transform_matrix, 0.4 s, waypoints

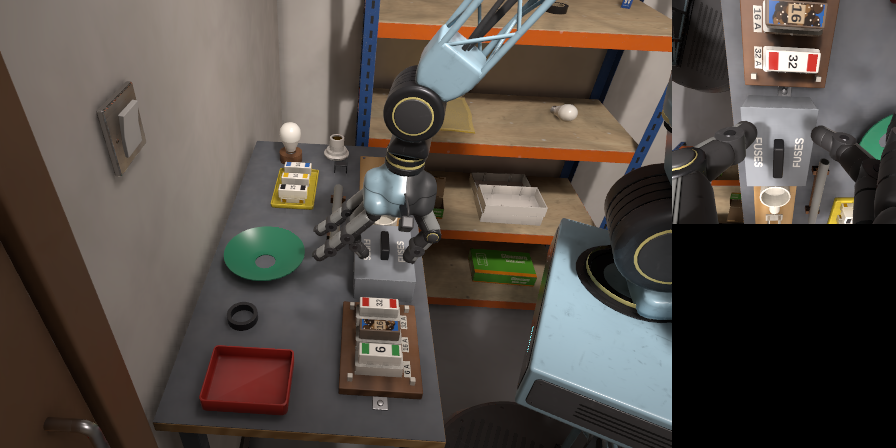R 430 60 122, 6 -1 -100, 92 40 5, 58, tips 0 -41 176, 30 115 165, 0 40 178, -30 119 162. Camera 244 669 676, 33 -71 -62, -89 -45 3
matrix: -0.398 0.916 0.056 0.430 0.917 0.400 -0.012 0.060 -0.033 0.047 -0.998 0.122; gripper: 0.058; thumb: 0.000 -0.041 0.176; index: 0.030 0.115 0.165; middle: 0.000 0.040 0.178; ring: -0.030 0.119 0.162

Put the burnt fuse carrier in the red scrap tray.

matrix: -0.399 0.917 0.013 0.389 0.917 0.399 -0.002 0.173 -0.007 0.011 -1.000 0.107; gripper: 0.079; thumb: 0.000 -0.052 0.176; index: 0.030 0.124 0.158; middle: 0.000 0.050 0.178; ring: -0.030 0.124 0.157
